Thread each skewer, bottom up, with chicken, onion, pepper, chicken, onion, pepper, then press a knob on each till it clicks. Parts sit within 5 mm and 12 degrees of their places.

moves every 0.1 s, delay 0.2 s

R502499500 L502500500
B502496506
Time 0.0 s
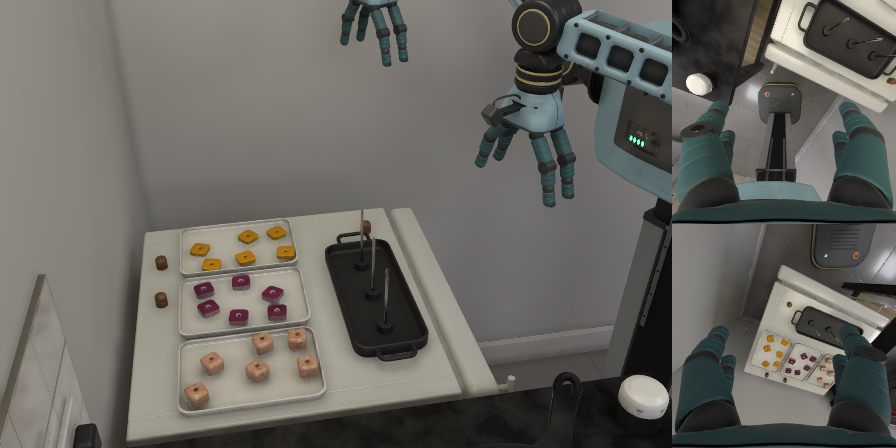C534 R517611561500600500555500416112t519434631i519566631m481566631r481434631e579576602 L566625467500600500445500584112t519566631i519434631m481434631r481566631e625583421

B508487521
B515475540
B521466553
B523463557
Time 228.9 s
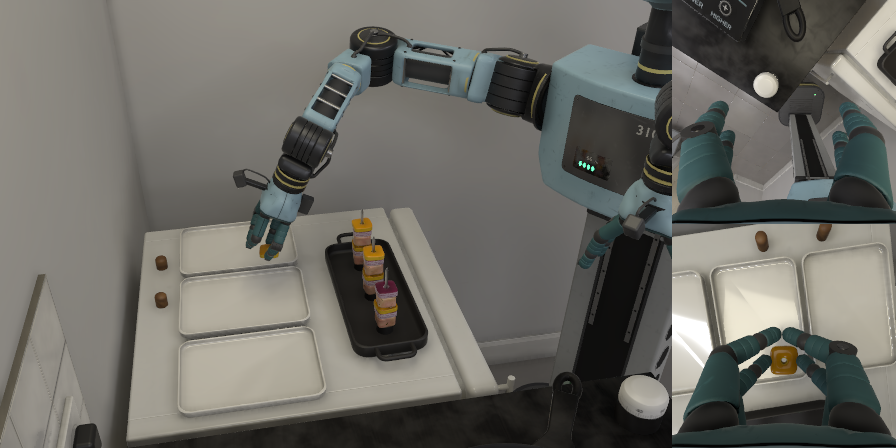C534 R470680504459591498496500600000t519490627i519506626m481522631r481478631e518620576 L595637424500600500429500571112t519566631i519434631m481434631r481566631e666603405

R574472457501493499500
R574472457501493499500
R572472457500494499500
R570475459500495499500e499477454
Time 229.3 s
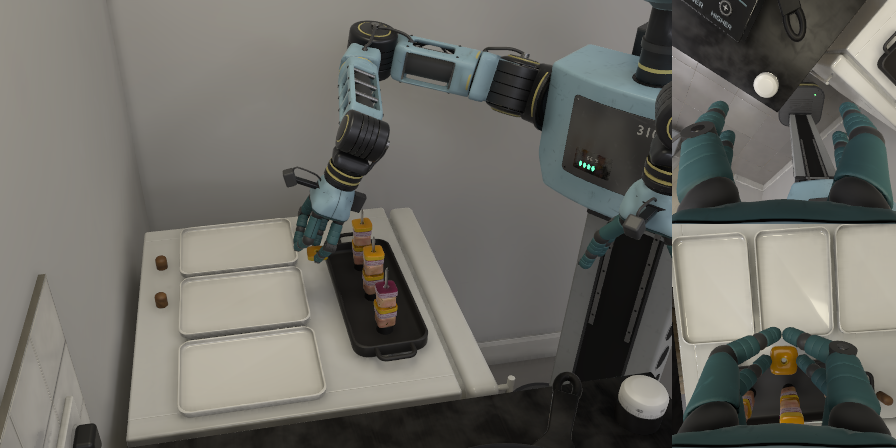C534 R492671490459591496488499599000t519490627i519506626m481522631r481478631e517615568 L595637424500600500429500571112t519566631i519434631m481434631r481566631e666603405

R561481465500496499500
R549488472
R532497482500498499500
R517503491
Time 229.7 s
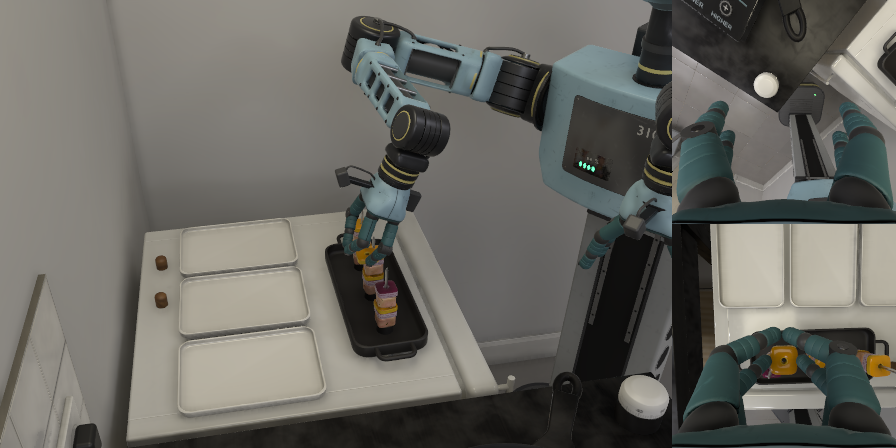C534 R511664478459591494484499599000t519490627i519506626m481522631r481478631e516609555 L595637424500600500429500571112t519566631i519434631m481434631r481566631e666603405

R507505498
hold
hold
hold
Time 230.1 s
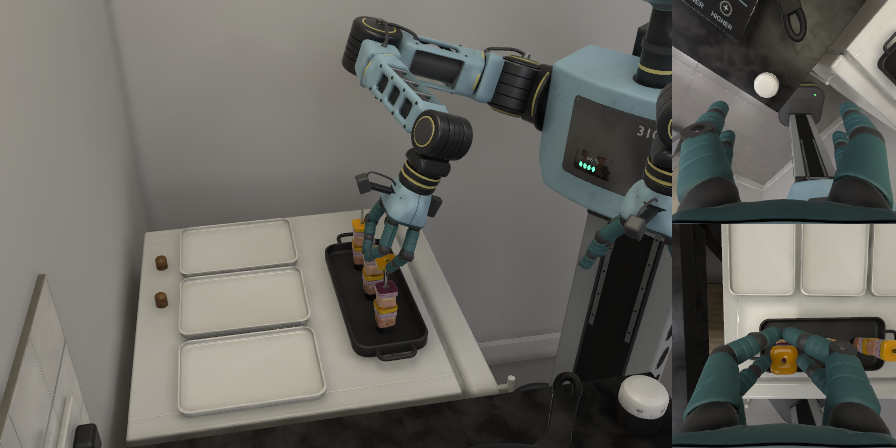C534 R515665475460591494483499598000t519490627i519506626m481522631r481478631e516609552 L595637424500600500429500571112t519566631i519434631m481434631r481566631e666603405

R501500500
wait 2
R501501502499501501500
R501502503499502501500
R501505503
R502508502
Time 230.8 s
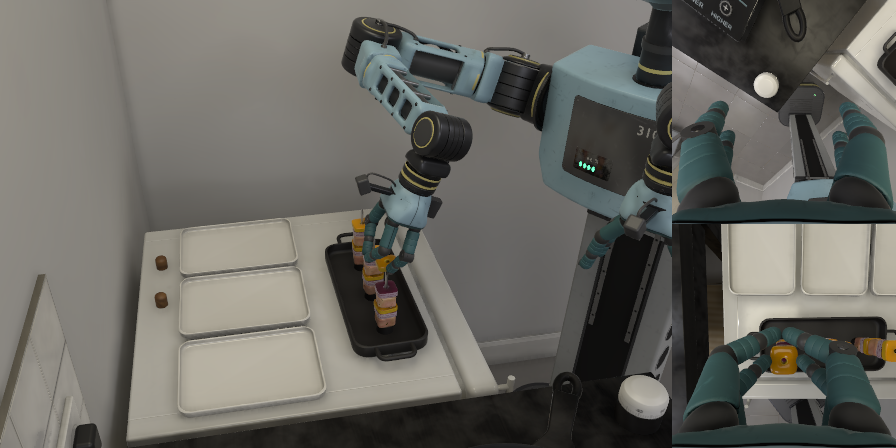C534 R515666475460591493483500599000t519490627i519506626m481522631r481478631e516609552 L595637424500600500429500571112t519566631i519434631m481434631r481566631e666603405

R501510501
R501511501
R501510501
R501510501
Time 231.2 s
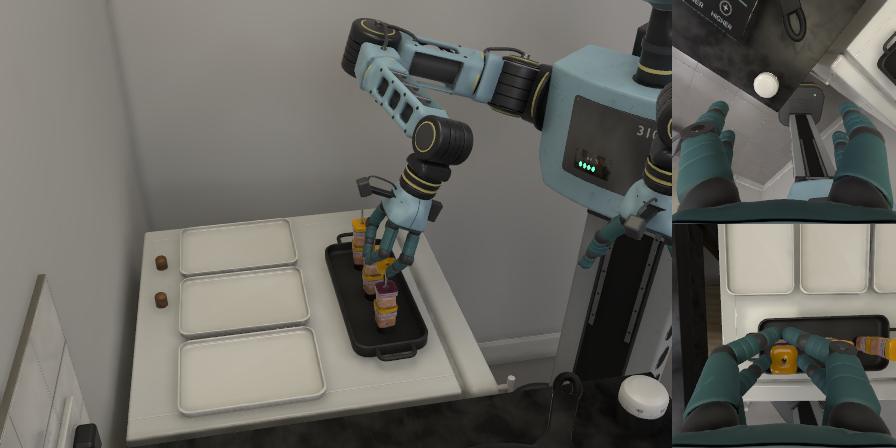C534 R515668476459591494484500599000t519490627i519506626m481522631r481478631e516610552 L595637424500600500429500571112t519566631i519434631m481434631r481566631e666603405

hold
R500506500
hold
hold
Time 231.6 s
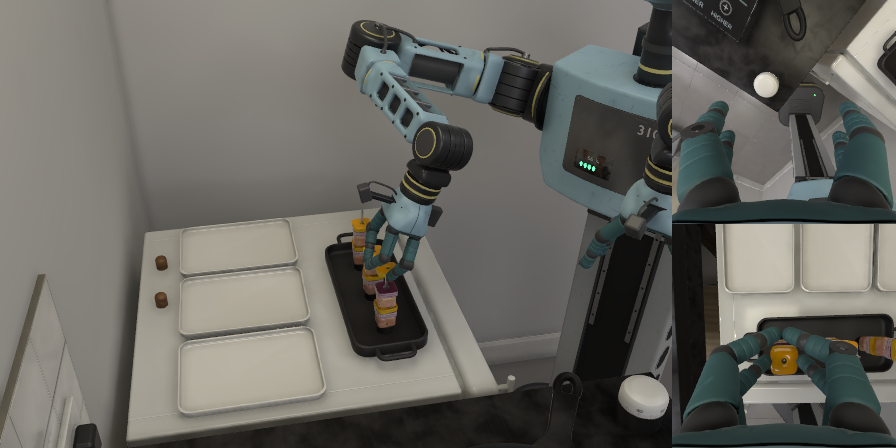C534 R516670476459591493484500599000t519490627i519506626m481522631r481478630e516611552 L595637424500600500429500571112t519566631i519434631m481434631r481566631e666603405

hold
R501500500t500500501
R500499500t500496502i500505502m500490497r500510497
R500495500t500488503i500515504m500499500r500501500
R500492500t500484503i500520505m500505501r500494501
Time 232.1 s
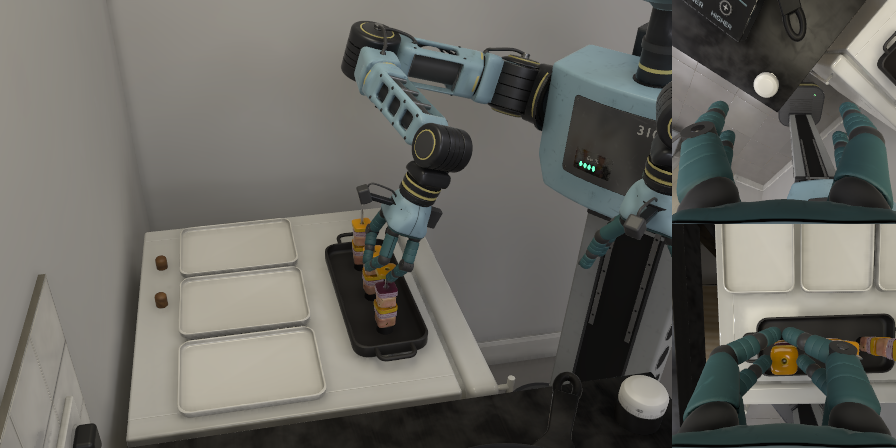C534 R515671476459591494484500599002t519489628i519507627m481522631r481478630e516611552 L595637424500600500429500571112t519566631i519434631m481434631r481566631e666603405

R499488501t500487501i500517503m500505500r500493500
R499486501t500493501m500505500
R500489501t500497500m500502500r500497500
hold
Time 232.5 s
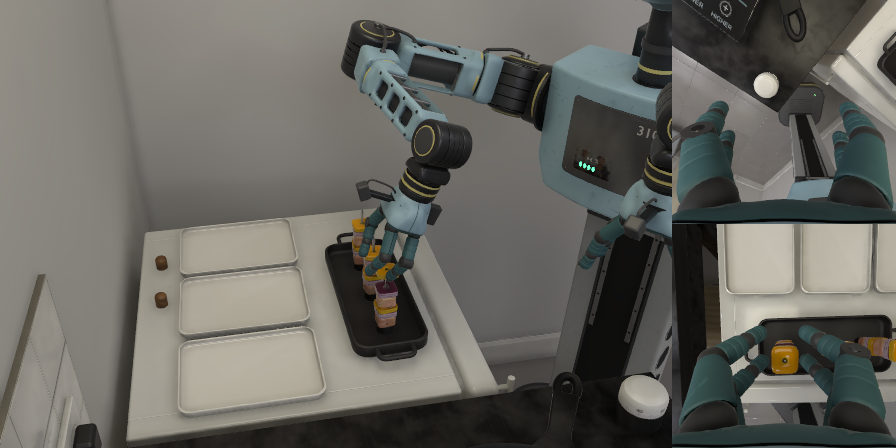C534 R515668476459591494484500599037t519473631i519526631m481528631r481472631e516610552 L595637424500600500429500571112t519566631i519434631m481434631r481566631e666603405

hold
hold
hold
Rr500501500
hold
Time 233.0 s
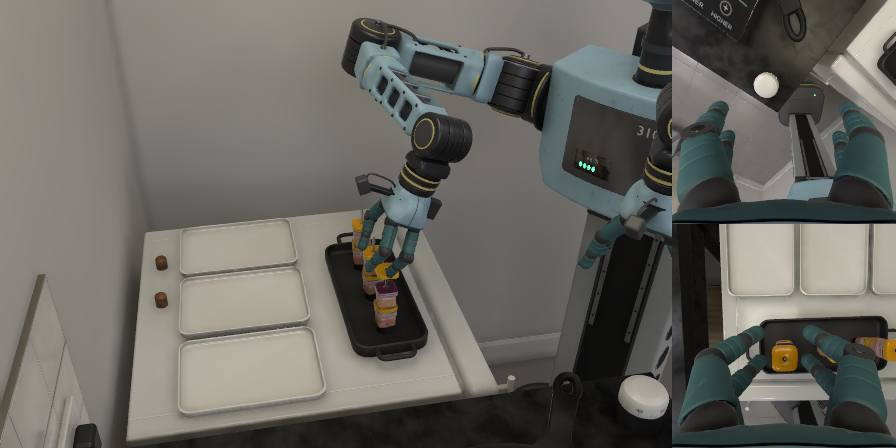C534 R515666475459591494484500599040t519472631i519528631m481528631r481472631e516609552 L595637424500600500429500571112t519566631i519434631m481434631r481566631e666603405

R500500502
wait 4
R501501501t500512500i500488500m500488500r500512500
R501502501
R500503501t500512500i500488500m500488500r500512500
